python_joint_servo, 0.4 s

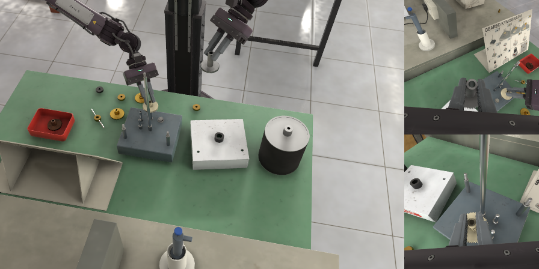R joints 52 48 -99 118 3 -42 -111, 447 -9 920, 61 46 -64, 59 -81 -1, 13. L joints 94 87 -75 135 -55 0 -73, 481 201 1209, 62 -45 -64, -59 -81 0, 17. Torso joints 817. Base. Camera 1376 309 2025, -59 -8 -80, -18 98 4
right.servo_j([0.901, 0.836, -1.736, 2.057, 0.056, -0.737, -1.934])
right.gripper.move(0.013)
left.servo_j([1.640, 1.515, -1.314, 2.351, -0.951, 0.008, -1.279])
left.gripper.move(0.017)
torso.move(0.817)
base.move(0.000, 0.000, 0.000)

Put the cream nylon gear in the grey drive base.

right.servo_j([0.885, 0.824, -1.753, 2.032, 0.111, -0.732, -1.964])
right.gripper.move(0.000)
left.servo_j([1.640, 1.516, -1.314, 2.353, -0.950, 0.008, -1.279])
left.gripper.move(0.000)
